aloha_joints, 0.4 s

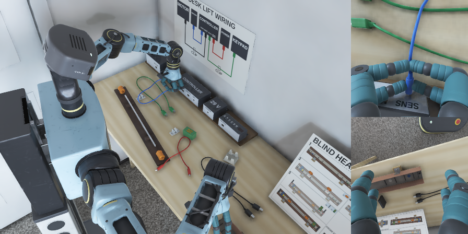R joints -20 97 23 131 96 -88 -47, 352 -320 193, 0 0 -100, 0 100 0, 112, tips 19 -66 131, 19 66 131, -19 66 131, -19 -66 131. L joints 83 52 -111 56 -69 73 107, 511 425 23, -12 -15 -98, -33 94 -10, 0, tips 19 5 107, 19 -5 106, -19 -11 107, -19 11 107. Torso joints 661. Base. Camera 64 -739 1142, 26 64 -72, 93 -37 0
[1.454, 0.915, -1.939, 0.970, -1.198, 1.272, 1.872, 0.00, 0.019, 0.005, 0.107, 0.019, -0.005, 0.106, -0.019, -0.011, 0.107, -0.019, 0.011, 0.107, -0.357, 1.684, 0.410, 2.282, 1.683, -1.538, -0.819, 1.00, 0.019, -0.066, 0.131, 0.019, 0.066, 0.131, -0.019, 0.066, 0.131, -0.019, -0.066, 0.131, 0.661, 0.000, 0.000, 0.000]

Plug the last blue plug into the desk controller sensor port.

[1.428, 0.842, -1.924, 0.837, -1.171, 1.301, 1.816, 0.00, 0.019, -0.004, 0.100, 0.019, 0.007, 0.094, -0.019, 0.004, 0.095, -0.019, -0.005, 0.094, -0.367, 1.704, 0.411, 2.273, 1.692, -1.523, -0.820, 1.00, 0.019, -0.066, 0.131, 0.019, 0.066, 0.131, -0.019, 0.066, 0.131, -0.019, -0.066, 0.131, 0.661, 0.000, 0.000, 0.000]
